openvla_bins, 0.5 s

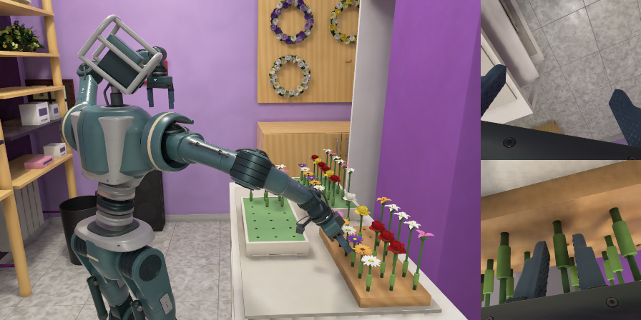R 335 273 1125, 62 75 22, -3 -26 97, 26. L -339 -234 1518, 0 96 26, -83 -15 54, 110. Base. Camera 639, 0 -96 -26

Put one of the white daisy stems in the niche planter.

128 128 128 128 128 128 1 128 128 128 128 128 128 255 128 128 128
